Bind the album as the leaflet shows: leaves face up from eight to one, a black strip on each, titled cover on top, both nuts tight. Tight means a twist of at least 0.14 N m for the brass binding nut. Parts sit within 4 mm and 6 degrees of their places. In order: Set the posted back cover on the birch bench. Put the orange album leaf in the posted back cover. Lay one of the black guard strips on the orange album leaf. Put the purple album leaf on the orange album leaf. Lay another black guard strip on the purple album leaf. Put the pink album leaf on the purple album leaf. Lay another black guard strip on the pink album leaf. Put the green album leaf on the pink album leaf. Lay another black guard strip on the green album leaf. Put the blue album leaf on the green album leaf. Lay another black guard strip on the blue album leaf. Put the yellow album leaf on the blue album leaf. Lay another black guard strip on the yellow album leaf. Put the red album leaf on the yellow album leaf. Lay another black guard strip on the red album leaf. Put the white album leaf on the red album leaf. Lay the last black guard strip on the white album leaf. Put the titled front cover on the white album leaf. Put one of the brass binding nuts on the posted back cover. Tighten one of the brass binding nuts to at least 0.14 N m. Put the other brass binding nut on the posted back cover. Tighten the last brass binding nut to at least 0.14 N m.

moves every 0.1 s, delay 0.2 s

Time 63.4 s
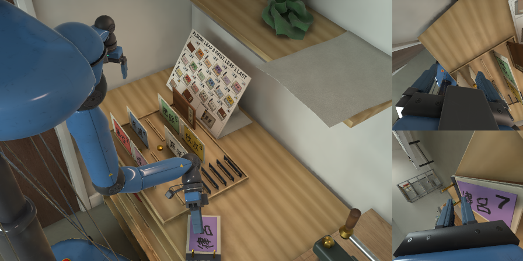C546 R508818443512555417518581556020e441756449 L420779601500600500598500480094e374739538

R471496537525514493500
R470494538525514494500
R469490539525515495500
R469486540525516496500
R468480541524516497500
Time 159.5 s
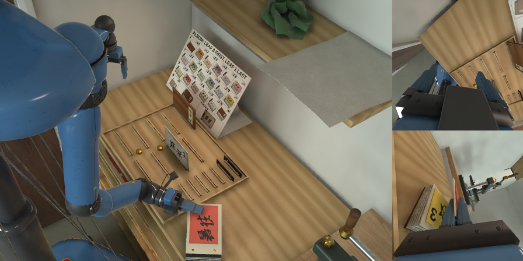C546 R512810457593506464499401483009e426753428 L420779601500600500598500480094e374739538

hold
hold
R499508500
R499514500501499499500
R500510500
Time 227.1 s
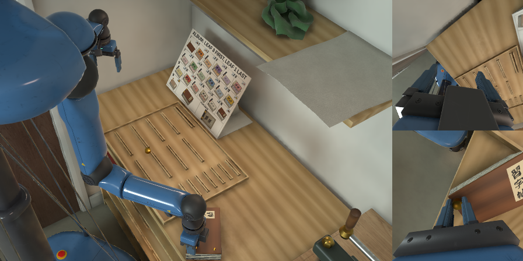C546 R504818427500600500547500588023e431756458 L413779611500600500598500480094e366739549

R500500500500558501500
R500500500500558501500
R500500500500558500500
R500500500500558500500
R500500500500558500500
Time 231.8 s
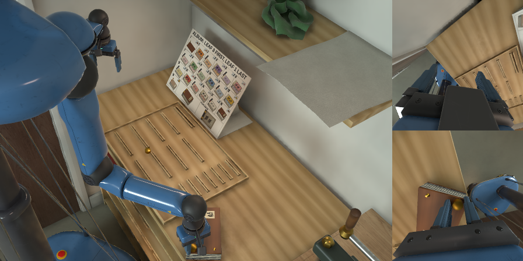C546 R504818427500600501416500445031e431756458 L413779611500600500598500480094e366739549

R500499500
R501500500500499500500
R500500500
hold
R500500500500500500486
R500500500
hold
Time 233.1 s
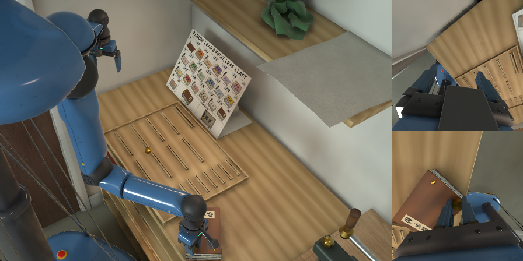C546 R504818427500600500441500419023e431756458 L413779611500600500598500480094e366739549

R500500500500557500500
R500500500500558500500
R500500500500558500500
R500500500500558501500
R500500500500558501500
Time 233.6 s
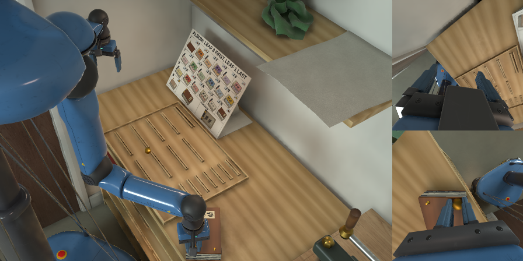C546 R504818427500600500400500493023e431756458 L413779611500600500598500480094e366739549

R500500500500558500500
R500500500500558500500
R500500500500558501500
R500500500500558501500
R500500500500558500500
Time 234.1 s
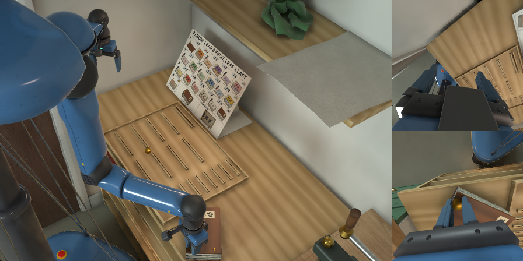C546 R504818427500600500451500587023e431756458 L413779611500600500598500480094e366739549

R500500500500558500500
R500500500500558500500
R500500500500558500500
R500500500500558500500
R500500500500558500500
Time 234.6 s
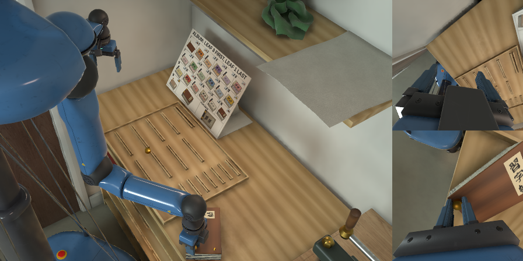C546 R504818427500600500557500582023e431756458 L413779611500600500598500480094e366739549

R500500500500558500500
R500500500500558500500
R500500500500558500500
R500500500500558500500
R500500500500558501500
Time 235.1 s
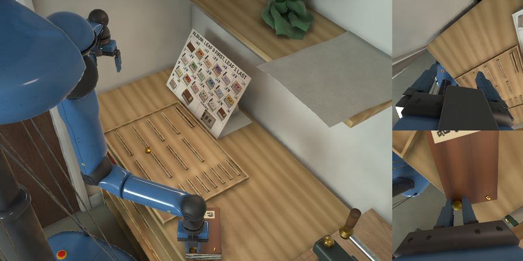C546 R504818427500600500599500485023e431756458 L413779611500600500598500480094e366739549

R500500500500558501500
R500500500500558500500
R500500500500558500500
R500500500500551500500
R500500500500529500500
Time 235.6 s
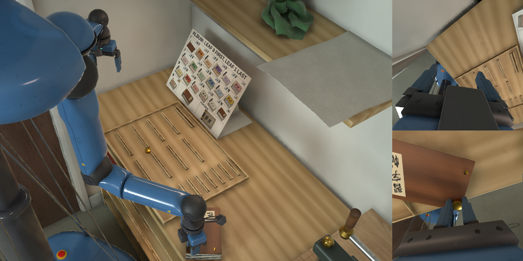C546 R504818427500600500530500404023e431756458 L413779611500600500598500480094e366739549

hold
hold
R500500500500500500510
R500500500500500500508
hold
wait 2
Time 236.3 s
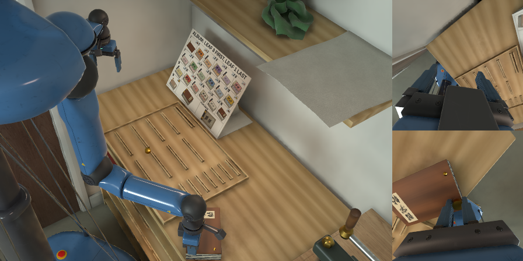C546 R504818427500600500482500402023e431756458 L413779611500600500598500480094e366739549

hold
R500499500500499500500
R500499500500482500500
R500500500500458500500
R499500500500445500500
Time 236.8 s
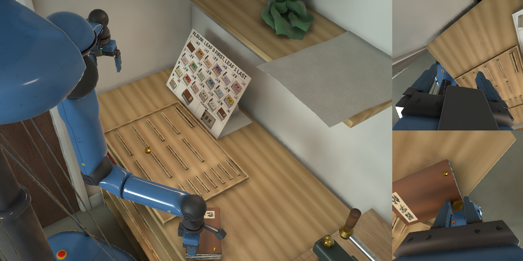C546 R504818427500600500487500401031e431756458 L413779611500600500598500480094e366739549

R499500499500443500500
R500500499500442500500
R500500500501442500500
R500499500501442500500
R500499500500442500500
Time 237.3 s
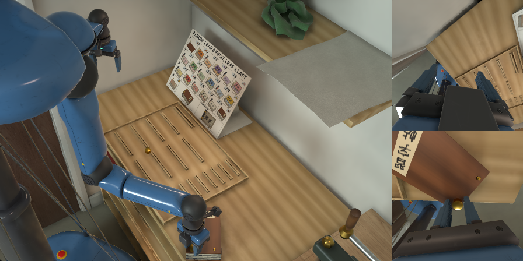C546 R504818427500600500579500439031e431756458 L413779611500600500598500480094e366739549

R500500500500442499500
R500500500500442500500
R500500500500442500500
R500500500500442500500
R500500500500442500500
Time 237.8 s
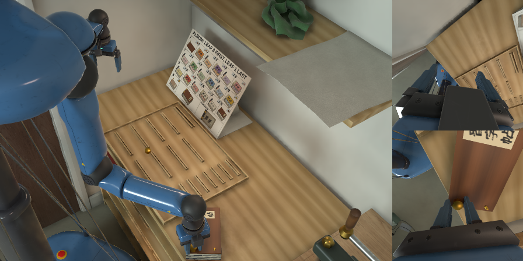C546 R504818427500600500589500545031e431756458 L413779611500600500598500480094e366739549

R500499500500442500500
R500499500500442500500
R500500500500442500500
R500500500500442500500
R500500500500442500500
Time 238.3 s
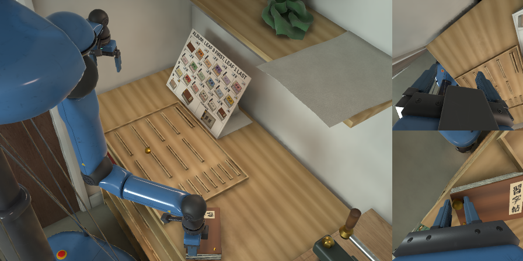C546 R504818427500600500498500600031e431756458 L413779611500600500598500480094e366739549

R500500500500442500500
R500500500500442500500
R500500499500442500500
R499500499500442500500
R499499500500442500500
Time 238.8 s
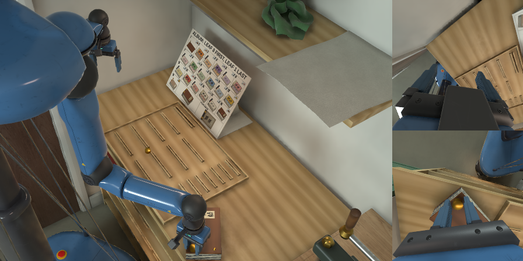C546 R504818427500600500409500542031e431756458 L413779611500600500598500480094e366739549

R500499500501442500500
R500500500501442500500
R500500500500443499500
R500500500500460499500
R500500500500484500500
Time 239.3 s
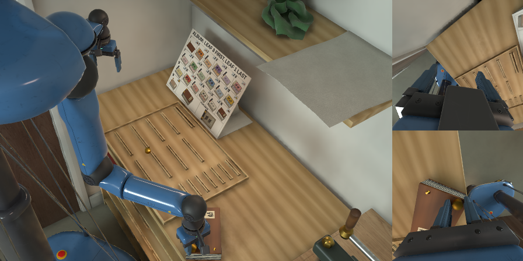C546 R504818427500600501423500437031e431756458 L413779611500600500598500480094e366739549

hold
R500499500500500500500
R500499500500500500486
hold
hold
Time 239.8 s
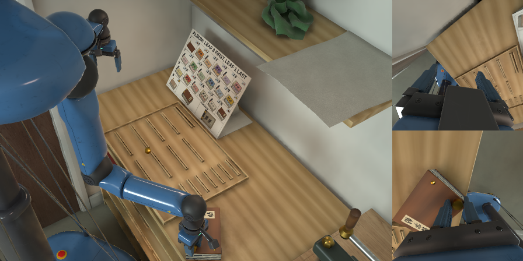C546 R504818427500600500441500419031e431756458 L413779611500600500598500480094e366739549

hold
R500500500500501500500
R500500500500518500492
R500500500500542500500
R500500500500554500500
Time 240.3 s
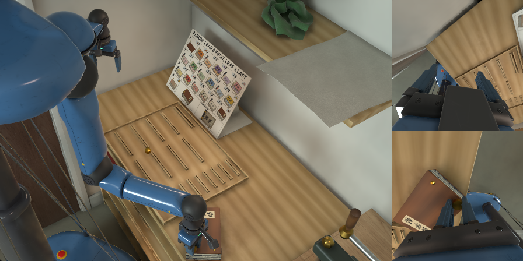C546 R504818427500600500437500422023e431756458 L413779611500600500598500480094e366739549

R500500500500557500500
R500500500500558500500
R500500500500559500500
R500500500500558501500
R500500500500558501500
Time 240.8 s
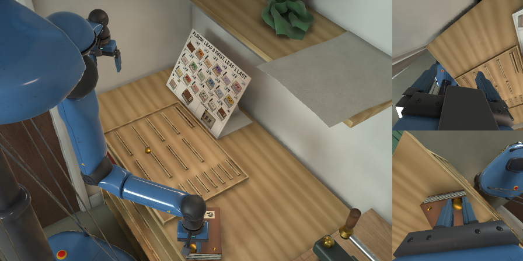C546 R504818427500600500401500515023e431756458 L413779611500600500598500480094e366739549

R500500500500558500500
R500500500500558500500
R500500500500558500500
R500500500500558500500
R500500500500558500500
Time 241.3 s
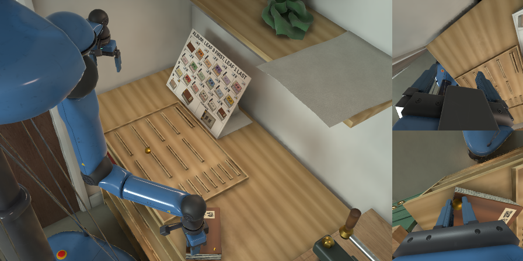C546 R504818427500600500471500596023e431756458 L413779611500600500598500480094e366739549

R500500500500558500500
R500500500500558500500
R500500500500558500500
R500500500500558500500
R500500500500558500500
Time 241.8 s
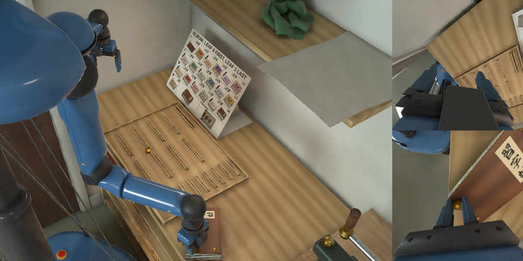C546 R504818427500600500573500568023e431756458 L413779611500600500598500480094e366739549

R500500500501558500500
R500500500501558500500
R500500500500558501500
R500500500500558501500
R500500500500558500500
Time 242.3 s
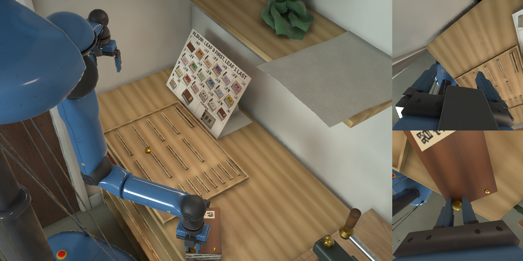C546 R504818427500600500593500464023e431756458 L413779611500600500598500480094e366739549

R500500500500558500500
R500500500500559500500
R500500500500558500500
R500500500500540500500
R500500500500516500500
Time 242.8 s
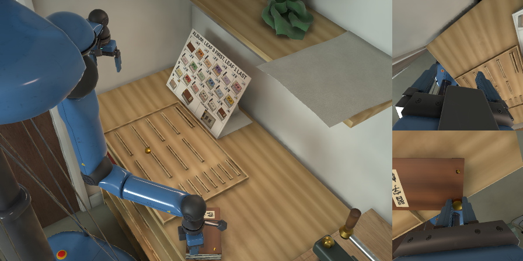C546 R504818427500600500507500400023e431756458 L413779611500600500598500480094e366739549

hold
hold
R500500500500500500510
R500500500500500500508
hold
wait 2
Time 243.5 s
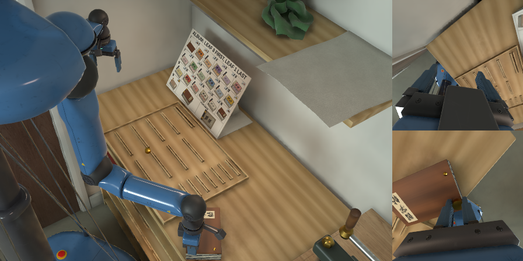C546 R504818427500600500482500402023e431756458 L413779611500600500598500480094e366739549

hold
R499500500500493500500
R499500500500472500500
R500500500500454500500
R500499499500447500500
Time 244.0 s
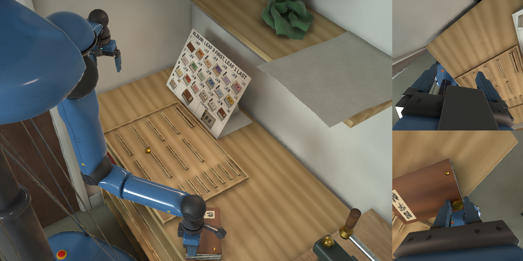C546 R504818427500600500493500400031e431756458 L413779611500600500598500480094e366739549

R500499499500446500500
R500500500500446500500
R500500500500445500500
R500500500500445500500
R500500500500446500500
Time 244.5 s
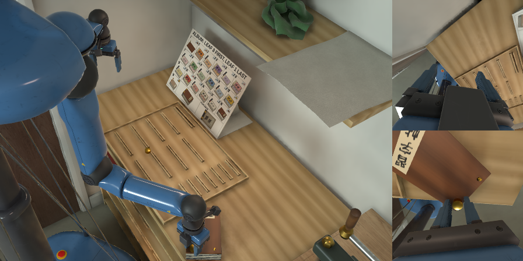C546 R504818427500600500581500442031e431756458 L413779611500600500598500480094e366739549

R500500500501446500500
R500500500501446500500
R500499500500446500500
R500499500500446500500
R500500500500446500500
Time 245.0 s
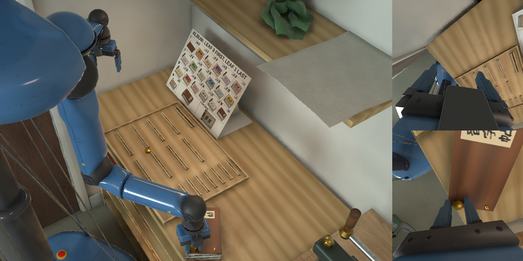C546 R504818427500600501591500542031e431756458 L413779611500600500598500480094e366739549

R500500500500445500500
R499500500500445500500
R500500500500446499500
R500500500500446499500
R500499500500453500500
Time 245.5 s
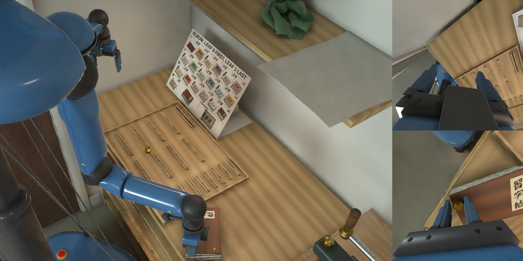C546 R504818427500600500509500600031e431756458 L413779611500600500598500480094e366739549

R500499500500474500500
R500500499500492500500
hold
R500500500
R500500500500500500485
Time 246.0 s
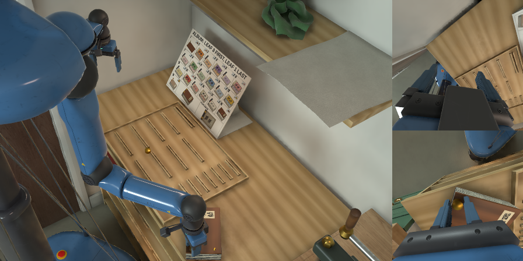C546 R504818427500600500455500589031e431756458 L413779611500600500598500480094e366739549

hold
hold
hold
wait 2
R500499500500506500491
R500499500500525500500
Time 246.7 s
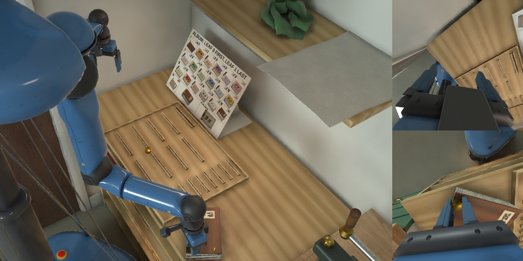C546 R504818427500600500455500589023e431756458 L413779611500600500598500480094e366739549

R500499500500542500500
R500499500500547500500
R500499500500548500500
R500499500500548500500
R500499500500548501500
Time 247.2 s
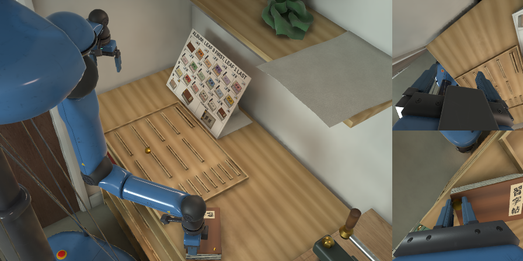C546 R504818427500600500517500599023e431756458 L413779611500600500598500480094e366739549

R500499500500548501500
R500499500500548500500
R500499500500548500500
R500499500500542500500
R500499500500523500500
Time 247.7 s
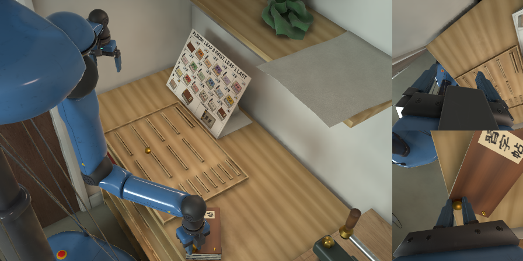C546 R504818427500600500589500546023e431756458 L413779611500600500598500480094e366739549

R500499500500507500500
hold
hold
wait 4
R500498500500508500500
R500498500500515500500
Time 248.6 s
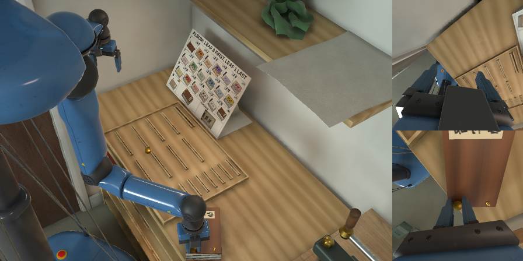C546 R504818427500600501599500517023e431756458 L413779611500600500598500480094e366739549

R500499500500517500500
R500499500500518500500
R500498500500518500500
R500498500500517500500
R500498500500513500500
